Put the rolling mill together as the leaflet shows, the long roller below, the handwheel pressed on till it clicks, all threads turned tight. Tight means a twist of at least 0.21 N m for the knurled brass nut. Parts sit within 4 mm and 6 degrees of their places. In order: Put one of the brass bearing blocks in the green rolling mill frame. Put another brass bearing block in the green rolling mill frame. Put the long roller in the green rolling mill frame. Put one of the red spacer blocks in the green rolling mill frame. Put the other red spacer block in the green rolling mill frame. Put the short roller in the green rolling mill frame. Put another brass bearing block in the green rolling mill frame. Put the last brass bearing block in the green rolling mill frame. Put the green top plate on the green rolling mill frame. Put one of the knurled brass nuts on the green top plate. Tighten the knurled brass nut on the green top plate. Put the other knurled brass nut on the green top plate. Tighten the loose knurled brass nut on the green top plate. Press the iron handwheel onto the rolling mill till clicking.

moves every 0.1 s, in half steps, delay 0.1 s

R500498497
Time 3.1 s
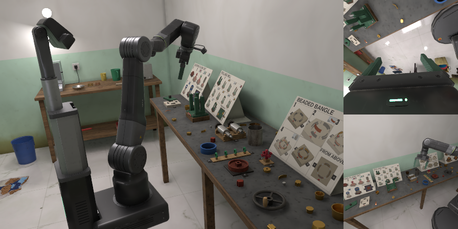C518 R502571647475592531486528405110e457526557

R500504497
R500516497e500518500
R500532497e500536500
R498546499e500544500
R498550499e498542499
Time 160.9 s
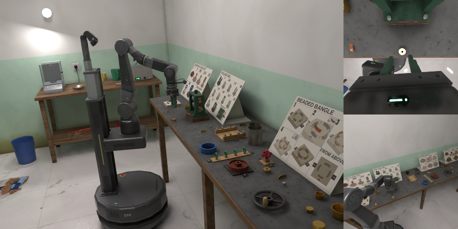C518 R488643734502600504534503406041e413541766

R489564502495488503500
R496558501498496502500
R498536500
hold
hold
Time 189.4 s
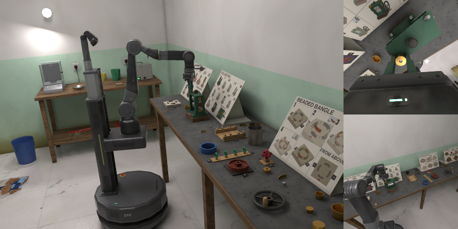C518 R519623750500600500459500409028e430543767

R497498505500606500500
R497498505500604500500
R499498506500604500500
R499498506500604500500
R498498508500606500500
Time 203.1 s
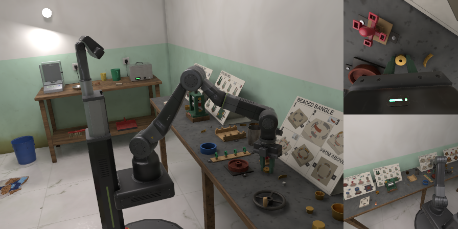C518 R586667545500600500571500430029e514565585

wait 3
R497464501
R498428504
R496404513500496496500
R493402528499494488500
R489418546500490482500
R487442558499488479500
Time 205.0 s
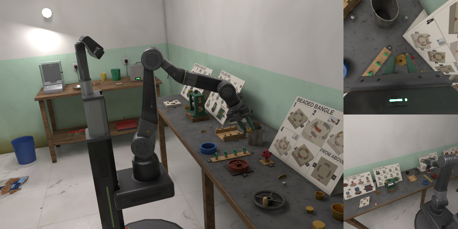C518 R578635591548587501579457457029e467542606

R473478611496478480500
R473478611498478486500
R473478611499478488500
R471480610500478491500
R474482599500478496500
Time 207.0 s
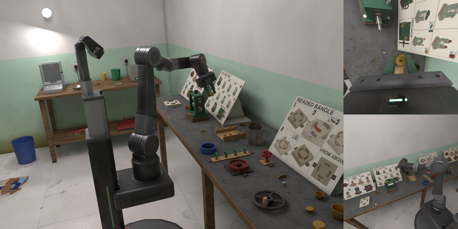C518 R546616702528595517589468534029e466545631

R469486583481482524500
R475488570485484522500
R480490555487486518500
R481494544490488515500
R484504537491492514500
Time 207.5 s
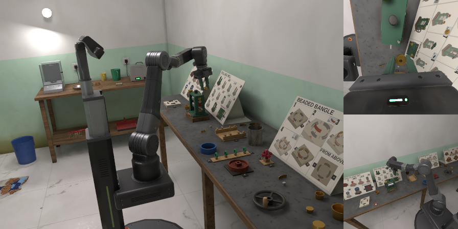C518 R539613722507600504586492550029e475554651

R485512531492494512500
R491510518496496507500
R496500505499498502500
R499496497
hold
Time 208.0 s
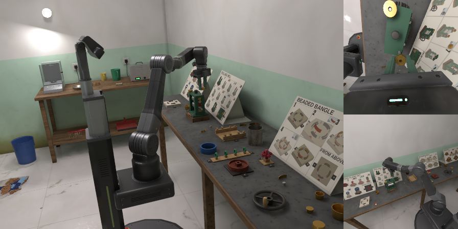C518 R537615728500600500584500554029e477558657

hold
hold
R500496496
R501496494
hold
hold
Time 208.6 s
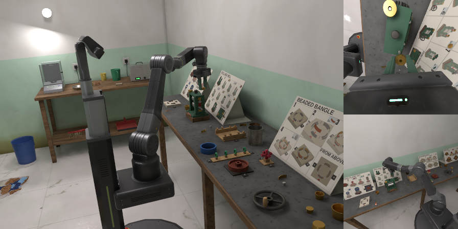C518 R537615727500600500584500554029e477558656

hold
R491512500500498500500
R487522505
R489522504
R496514500
R497512496
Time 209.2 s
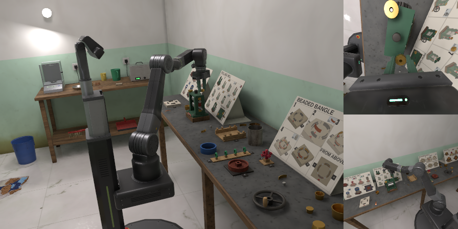C518 R535619728500600500584500555029e476558657

R496512498
R498512499
R499510497
R499506497
R499502497
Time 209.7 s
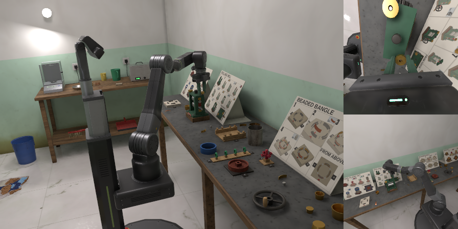C518 R535622728500600500584500555029e477558657

hold
hold
R499502497500544500500
R499502497500588500500
R499502497500608500500
R499502497500610500500
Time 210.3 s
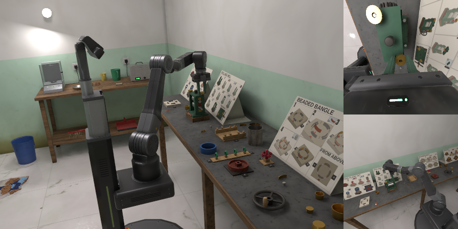C518 R535622728500600500600500507029e477558657

R499502497500610500500
R499502497500610500500
R499502497500610500500
R497502496500610500500
R497502496500610500500
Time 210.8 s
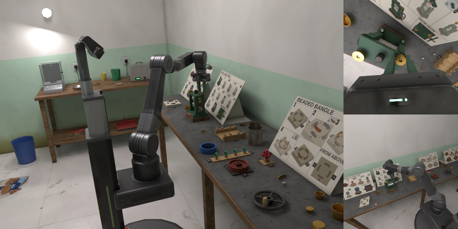C518 R535622728500600500568500426029e477558657

R497502496500610500500
R496502498500610500500
R496502498500610500500
R496502498500610500500
R498502499500610500500
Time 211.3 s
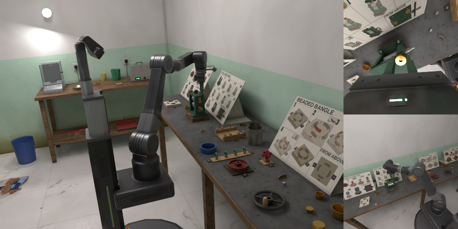C518 R535622728500600500465500406029e477558657

R498500499500610500500
R498500499500610500500
R498500499500610500500
R498500499500610500500
R498500499500610500500
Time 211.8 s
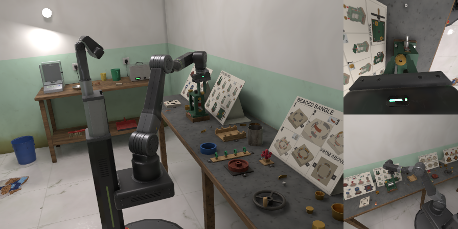C518 R535622728500600500402500479029e477558657

R498500499500602500510
R498500499500566500506
R498500499500526500500
hold
hold
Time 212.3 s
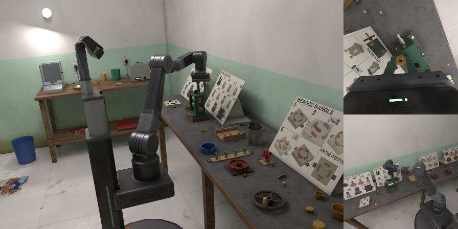C518 R535623728500600500404500528039e477558657

hold
R499498497500492500500
R499498497500454500500
R499498497500412500500
R499498497500392500500
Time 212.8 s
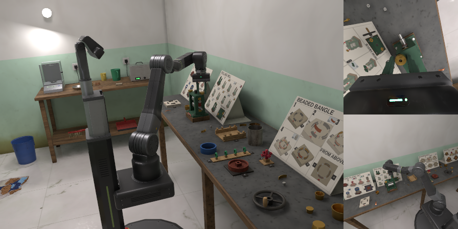C518 R535623728500600500400500495035e477558657

R499498497500388500500
R499498497500386500500
R499498497500386500500
R498498499502388501500
R498498499502388501500
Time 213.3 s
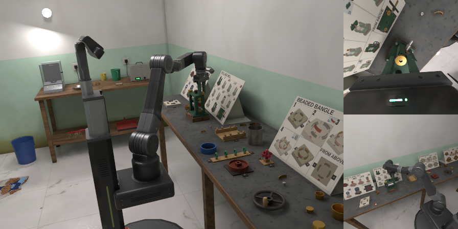C518 R535623728500600500453500412035e477558657

R499498497500386500500
R497498496500386500500
R497498496500388500500
R499498497500388500500
R499498497500386500500
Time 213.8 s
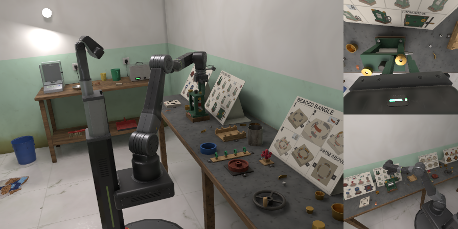C518 R535623728500600500544500410035e477558657

R499498497500386500500
R499498497500388500500
R499498497500388500500
R499498497500388500500
R499498497500386500500
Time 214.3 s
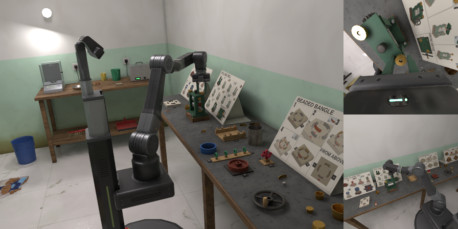C518 R535623728500600500600500492035e477558657

R499498497500386500500
R499498497500388500500
R499498497500388500500
R496498498502386501500
R496498498502386501500
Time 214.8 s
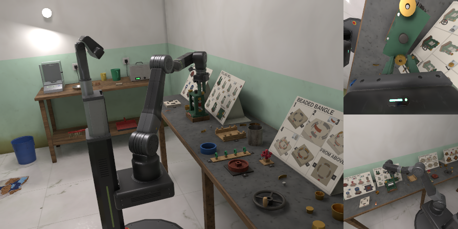C518 R535623728500600499557501582035e477558657

R499498497500388500500
R499498497501388498500
R499498497500388500500
R499498497500386500500
R499498497500394500500
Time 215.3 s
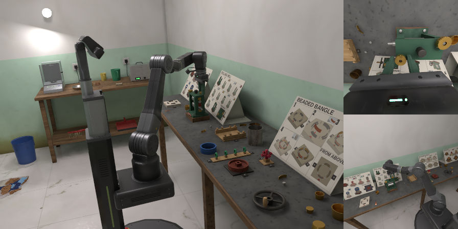C518 R535623728500600499458501591035e477558657

R499498497502434501500
R499498497502476501500
hold
R499498497500500500488
hold
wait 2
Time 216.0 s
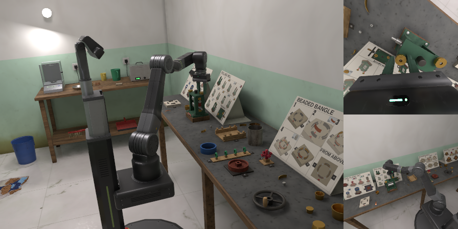C518 R535623728500600500425500566035e477558657

hold
hold
hold
R497498496501500498492
hold
R497498496500500500500
